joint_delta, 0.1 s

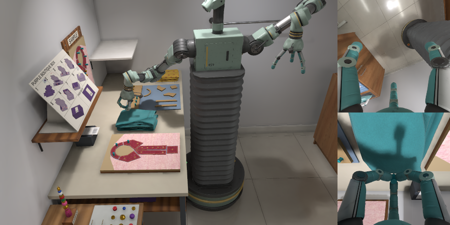R joints -39 28 63 124 92 -138 53, 77 -604 125, -1 -24 -97, 85 -51 12, 7, tips 0 -13 132, 11 6 132, -9 5 130. L joints -4 127 25 125 -80 99 -79, 308 330 481, 0 0 -100, 0 -100 0, 142, tips 0 82 147, 71 -41 147, -71 -41 147. Torso joints 480. Base. Camera 1600 -279 1073, -84 -2 -55, 1 100 -5

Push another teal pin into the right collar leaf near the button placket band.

R544623355479554494683493t500514488i481487481m514491489 B500500500
